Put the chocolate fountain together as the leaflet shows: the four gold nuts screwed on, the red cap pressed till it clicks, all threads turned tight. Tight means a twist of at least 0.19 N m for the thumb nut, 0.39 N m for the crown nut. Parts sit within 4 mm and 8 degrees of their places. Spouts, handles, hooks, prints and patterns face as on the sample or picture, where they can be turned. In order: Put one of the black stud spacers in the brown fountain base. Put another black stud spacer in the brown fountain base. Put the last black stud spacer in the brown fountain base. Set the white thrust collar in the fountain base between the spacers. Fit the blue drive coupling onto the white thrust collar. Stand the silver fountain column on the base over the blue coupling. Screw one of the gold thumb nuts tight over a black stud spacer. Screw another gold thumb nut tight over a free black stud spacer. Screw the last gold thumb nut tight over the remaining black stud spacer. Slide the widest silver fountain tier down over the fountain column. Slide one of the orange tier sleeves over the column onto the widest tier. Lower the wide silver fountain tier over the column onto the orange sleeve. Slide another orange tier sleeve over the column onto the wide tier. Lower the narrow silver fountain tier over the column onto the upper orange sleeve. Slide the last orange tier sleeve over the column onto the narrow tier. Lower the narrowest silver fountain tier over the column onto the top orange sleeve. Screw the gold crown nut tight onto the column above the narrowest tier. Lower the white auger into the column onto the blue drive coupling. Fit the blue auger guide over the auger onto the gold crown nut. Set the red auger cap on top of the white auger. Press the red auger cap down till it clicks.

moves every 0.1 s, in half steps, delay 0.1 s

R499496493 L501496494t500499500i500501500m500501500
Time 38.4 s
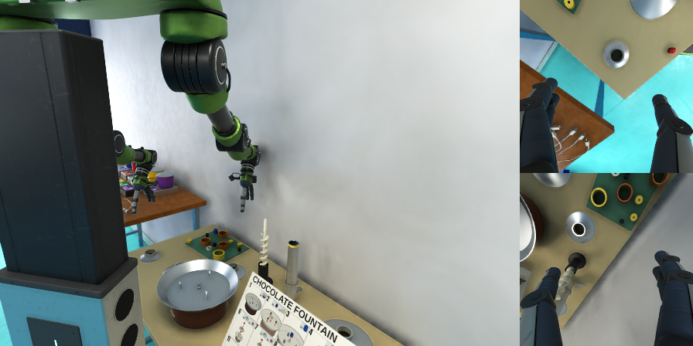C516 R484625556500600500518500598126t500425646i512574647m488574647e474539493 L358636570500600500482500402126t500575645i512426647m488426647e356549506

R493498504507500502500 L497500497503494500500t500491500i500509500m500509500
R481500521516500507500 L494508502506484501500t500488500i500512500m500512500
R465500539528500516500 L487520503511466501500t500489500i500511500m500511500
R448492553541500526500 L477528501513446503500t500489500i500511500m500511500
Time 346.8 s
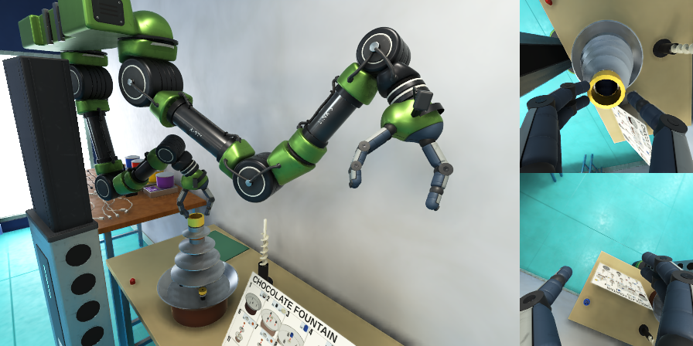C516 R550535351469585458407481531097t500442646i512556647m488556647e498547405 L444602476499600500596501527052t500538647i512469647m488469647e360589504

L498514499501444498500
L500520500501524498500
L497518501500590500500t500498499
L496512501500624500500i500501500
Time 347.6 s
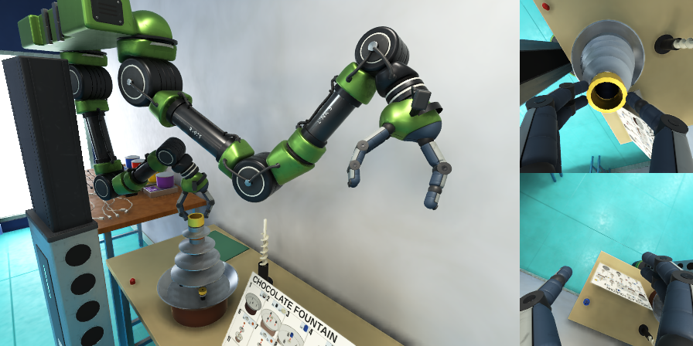C516 R550535351469585458407481531097t500442646i512556647m488556647e498547405 L443605476498600500598502520050t500535646i512468647m488468647e358589506

L496486499501414498500t500482495i500512497m500514497
L497494497501380498500t500489497i500508498m500510498
L499498497501368498500t500493499i500505499m500507499
L499504497501376498500t500495500i500503500m500504500
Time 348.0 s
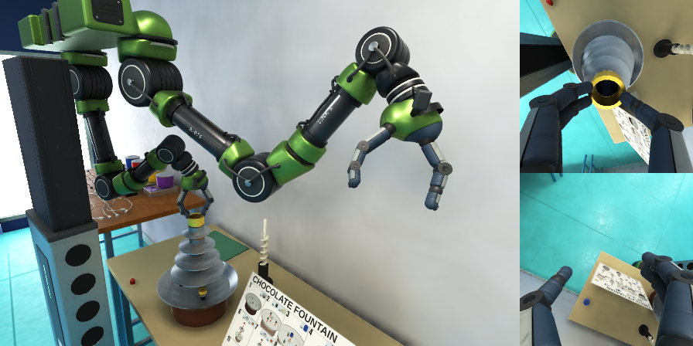C516 R550535351469585458407481531097t500442646i512556647m488556647e498547405 L443602476499600500596501527036t500527644i512474646m488473646e360589504

L498512499501444498500t500497500i500502500m500503500
L498520499501524498500t500499500i500501500m500502500
L497520501500590500500i500501500m500501500
L497518501500622500500t500501500i500500501
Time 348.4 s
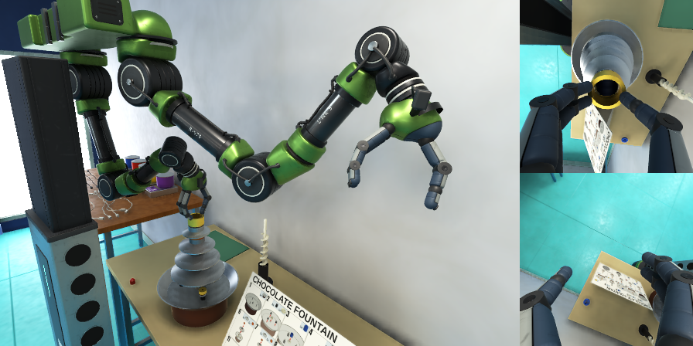C516 R549535350469585458407481531097t500442646i512556647m488556647e498547405 L443603475500600500572500570036t500527644i512473646m488473646e364587501

L497508501500634500500t500501501i500499500m500500501
L497498501500626500500
L498494499501558498500t500502501m500499500
L498492499501480498500
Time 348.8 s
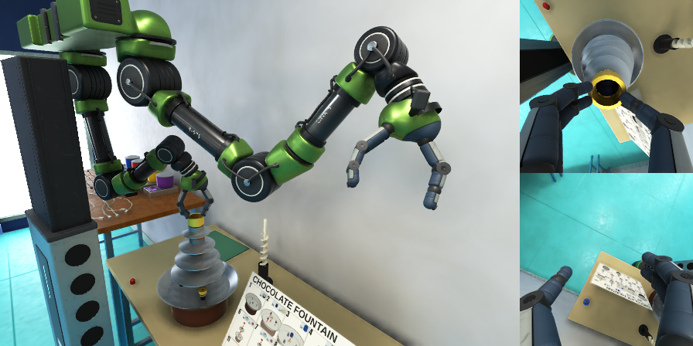C516 R549535351469585458407481531097t500442646i512556647m488556647e498547405 L443603475499600500598501520037t500527644i512473646m488473646e358589506

L496494499501414498500t500503501i500498501m500497500
L496494499501380498500
L498500499501368498500t500503500i500497500
L498506499501376498500t500502500
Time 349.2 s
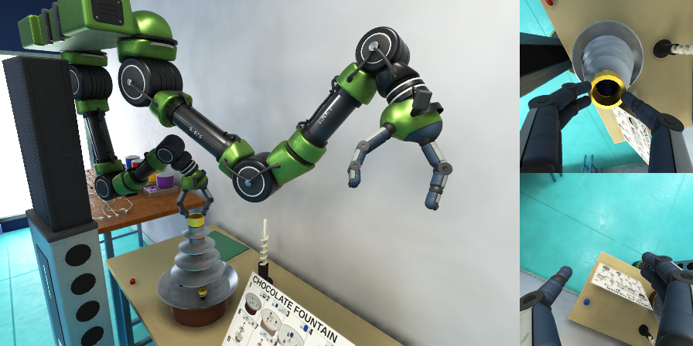C516 R550535351469585458407481531097t500442646i512556647m488556647e498547405 L443602475499600500594501535041t500530645i512471647m488471647e360589504

L500514500501444498500i500499500m500499500
L500520500501524498500
L497518501500590500500
L494514500500624500500
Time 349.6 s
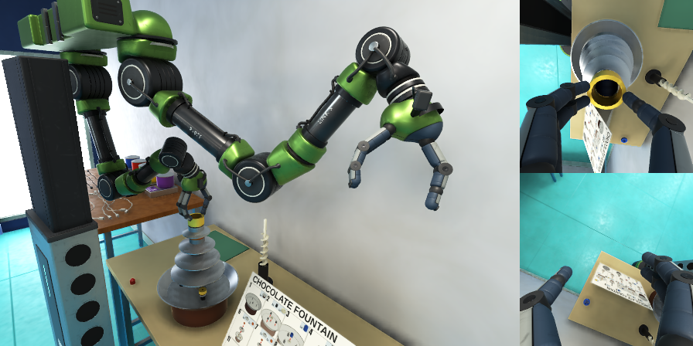C516 R550535350469585458407481531097t500442646i512556647m488556647e498547405 L443603475500600500569500572044t500531645i512469646m488470647e364587501

L494504500500636500500
L496492501498626499500
L498486499498558499500t500496501i500502500
L498484499499478497500t500495500
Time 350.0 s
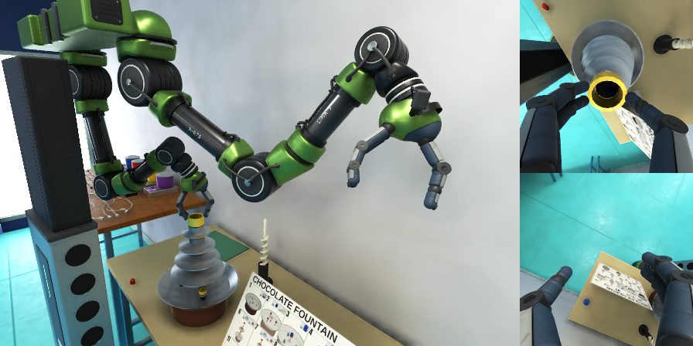C516 R549535351469585458407481531097t500442646i512556647m488556647e498547405 L443604475499600501599501512049t500535645i512469647m488468647e358589506

L497488497501414498500t500495500i500501500m500502500
L497494497501380498500m500501500
L499500497501368498500t500500499
L500506500501374498500t500501500
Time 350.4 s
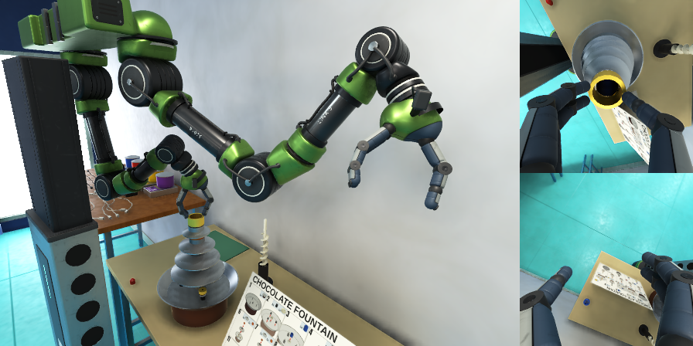C516 R550535351469585458407481531097t500442646i512556647m488556647e498547405 L443602475499600500594501535043t500530646i512470647m488470647e360589504

L500506500501412498500
Lt500501500
Lt500501500
hold
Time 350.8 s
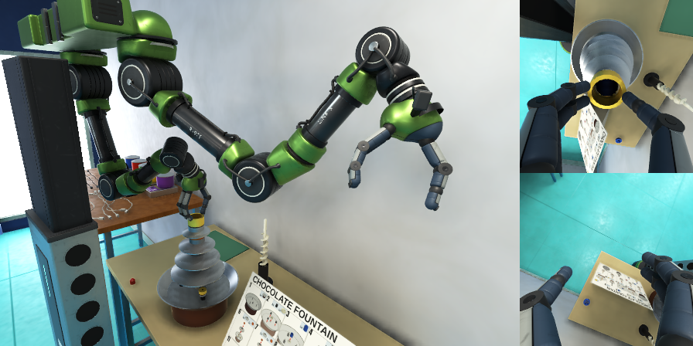C516 R550535350469585458407481531097t500442646i512556647m488556647e498547405 L444603475500600500562500578044t500531645i512470647m488470647e366587500

Lt500501500
hold
L498498499500500500500
L498496499i500499500
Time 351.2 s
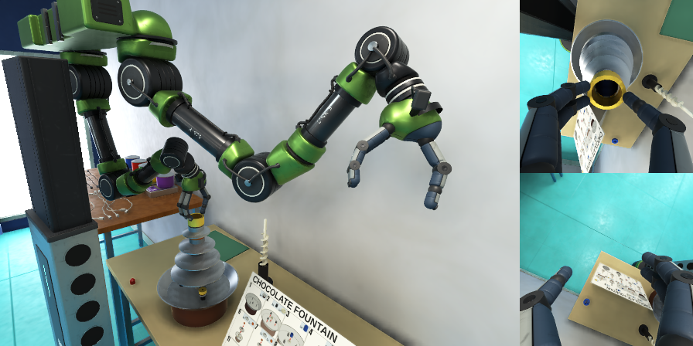C516 R549535351469585458407481531097t500442646i512556647m488556647e498547405 L443603475500600500560500580045t500532645i512470647m488470647e366587500

L498492499500498500500
L496492501500496500500
hold
L496500501501496498500
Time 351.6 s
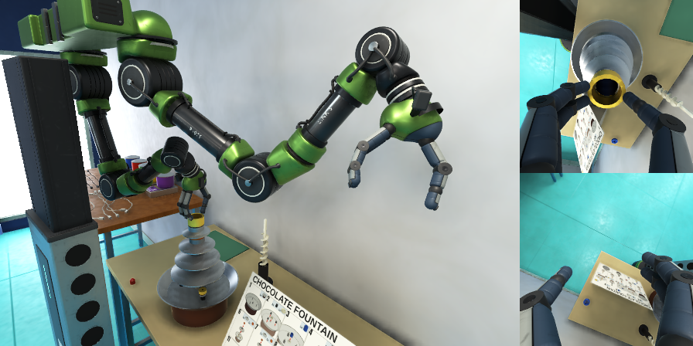C516 R550535351469585458407481531097t500442646i512556647m488556647e498547405 L444602475500600500560500580045t500532645i512469647m488470647e366587499

L496506499
L496516499500530500500
L498522499500570500500
L497520501500608500500
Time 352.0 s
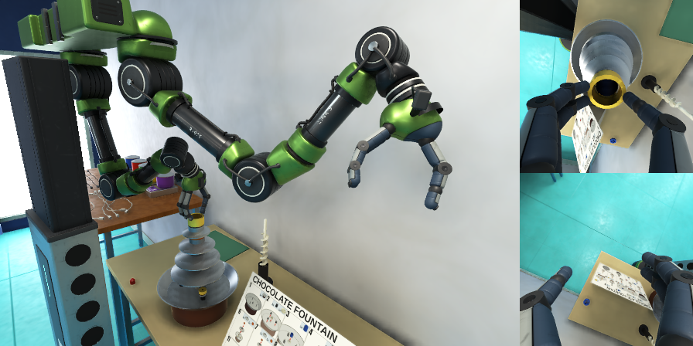C516 R550535351469585458407481531097t500442646i512556647m488556647e498547405 L443603475500600500560500580045t500532645i512469647m488470647e366587500

L496516501500626500500i500501500
L496504501500634500500t500498501
L496486501500632500500t500495501
L497478501499572497500t500494500i500503500
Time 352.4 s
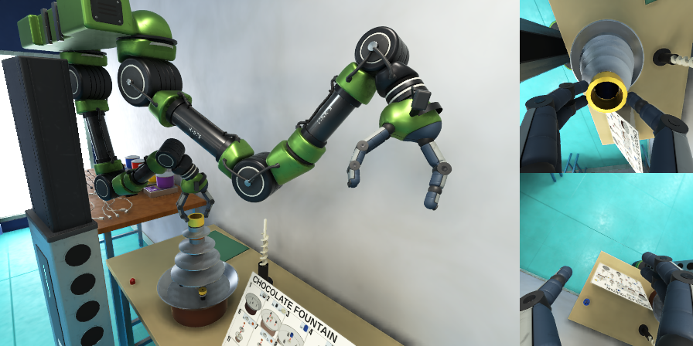C516 R549535351469585458407481531097t500442646i512556647m488556647e498547405 L443605475499600501595501532051t500536646i512468647m488468647e359589505

L498478499499494497500t500493499
L496484499499422497500t500493498i500503499m500503499
L496492499501384498500t500495499
L498500499501368498500t500501500i500499500m500501500
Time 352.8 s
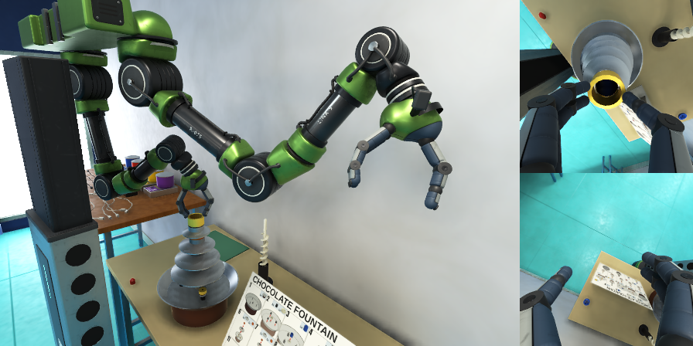C516 R550535351469585458407481531097t500442646i512556647m488556647e498547405 L443602475499600500600501509044t500531646i512470647m488469647e358589505

L501506498501370498500i500499500m500499500
L500514500501430498500
L498522499501508498500
L495522502502578501500t500502500
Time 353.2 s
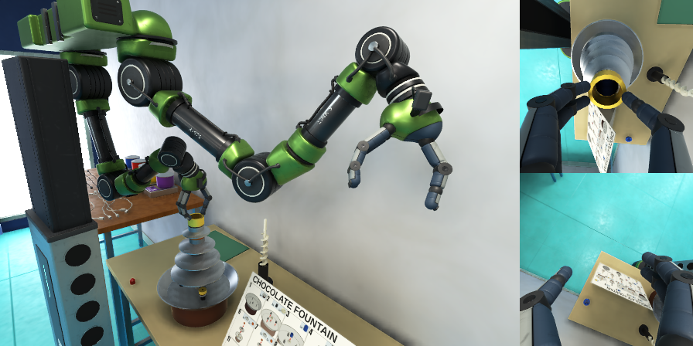C516 R550535350469585458407481531097t500442646i512556647m488556647e498547405 L444603475500600500570500572043t500530645i512470646m488470646e364587501

L493518502500618500500
L495508502499634502500t500503501
L496496501499634502500
L498490499500574500500t500502502m500501501
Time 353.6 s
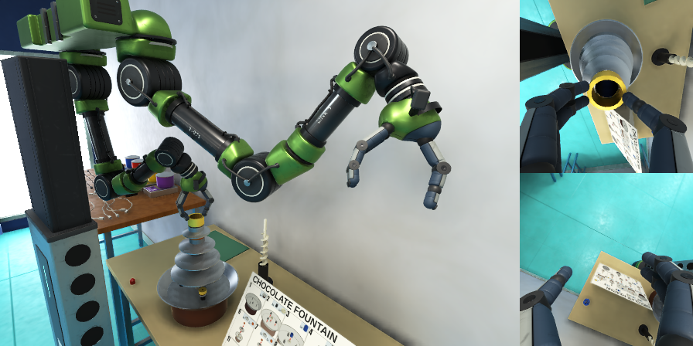C516 R549535351469585458407481531097t500442646i512556647m488556647e498547405 L443604475500600501595500532045t500531644i512469646m488469646e359589505

L499488497498494499500
L499490497498424499500m500501500
L496492499498386499500
L496498499501370498500t500499499
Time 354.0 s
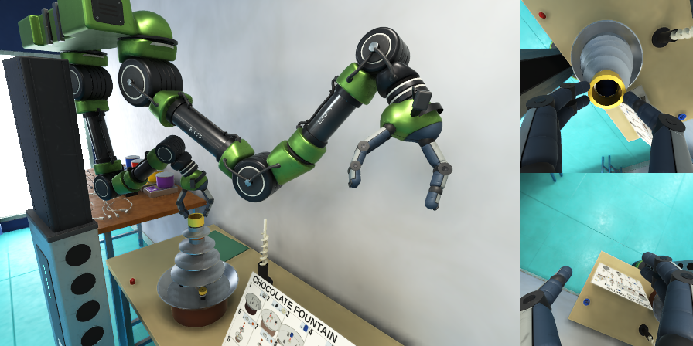C516 R550535351469585458407481531097t500442646i512556647m488556647e498547405 L443603475499600500599500516046t500533646i512470646m488469647e358589505

L498504499501370498500
L500514500501428498500
L500522500501508498500t500499500
L497522501502580501500
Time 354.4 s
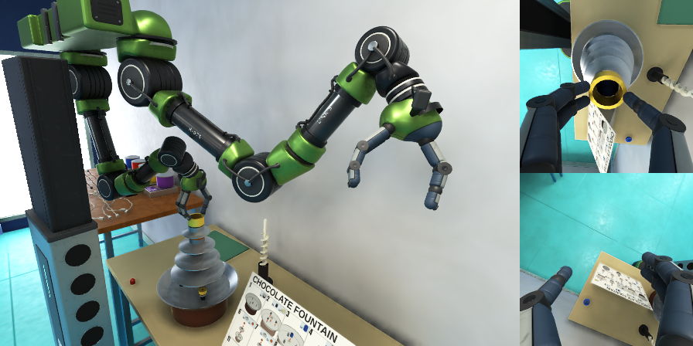C516 R549535350469585458407481531097t500442646i512556647m488556647e498547405 L443603475500600500573500569045t500532645i512470646m488470646e364587501

L496518501500618500500
L494506500500634500500
L496490501500632500500
L498478499499574497500t500495500
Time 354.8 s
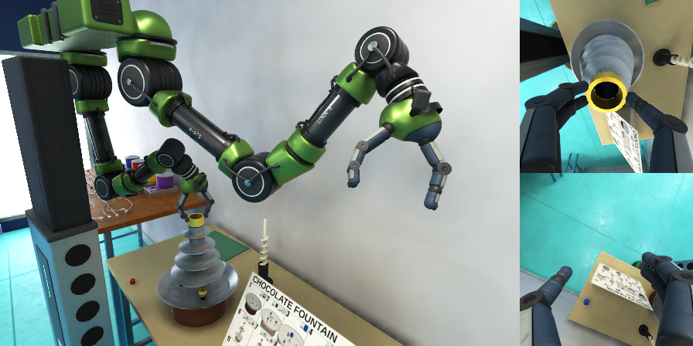C516 R549535351469585458407481531097t500442646i512556647m488556647e498547405 L443605475499600500595501532050t500536646i512468646m488468647e359589505

L498478499499494497500t500493499i500502500
L497482497499424497500
L497492497501386498500t500495499
L498500499501370498500t500499500
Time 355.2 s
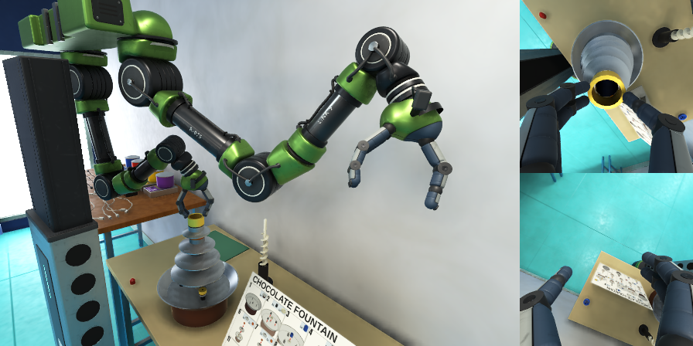C516 R550535351469585458407481531097t500442646i512556647m488556647e498547405 L443602475499600500599501516044t500531645i512470646m488469647e358589505

L498506499501370498500t500502500i500499500
L500514500501428498500
L498522499501508498500
L496522501500580500500
